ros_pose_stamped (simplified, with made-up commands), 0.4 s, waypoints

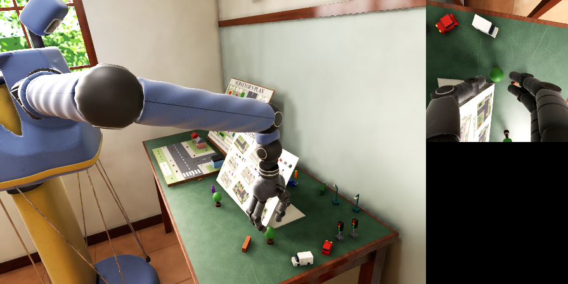R 717 -618 97, 0 0 -100, -99 -15 0, 47, tips 0 -35 177, 15 34 178, -15 34 178. Base. Camera 384 -1256 702, 23 89 -39, 95 -29 -10
pose: {position: {x: 0.7173, y: -0.6180, z: 0.0967}, orientation: {x: -0.757, y: 0.653, z: 0.002, w: 0.001}}
gripper: {position: 0.0470}
thumb: {thumb_x: 0.0000, thumb_y: -0.0354, thumb_z: 0.1769}
index: {index_x: 0.0152, index_y: 0.0339, index_z: 0.1780}
middle: {middle_x: -0.0152, middle_y: 0.0343, middle_z: 0.1782}
base: {forward: 0.0000, left: 0.0000, turn_left: 0.000}

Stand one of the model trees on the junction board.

pose: {position: {x: 0.7202, y: -0.6174, z: 0.0506}, orientation: {x: -0.757, y: 0.653, z: -0.001, w: 0.003}}
gripper: {position: 0.0471}
thumb: {thumb_x: 0.0000, thumb_y: -0.0357, thumb_z: 0.1770}
index: {index_x: 0.0152, index_y: 0.0337, index_z: 0.1785}
middle: {middle_x: -0.0152, middle_y: 0.0342, middle_z: 0.1783}
